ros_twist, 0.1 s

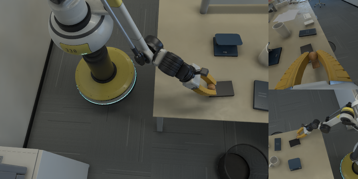R 353 652 93, 5 72 -69, 100 -6 0, 23. Camera 752 439 1016, -38 -12 -92, -8 99 -10

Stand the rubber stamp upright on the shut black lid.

twist: {linear: {x: -0.080, y: 0.140, z: -0.019}, angular: {x: 0.00, y: 0.00, z: 0.00}}
gripper: {position: 0.014}
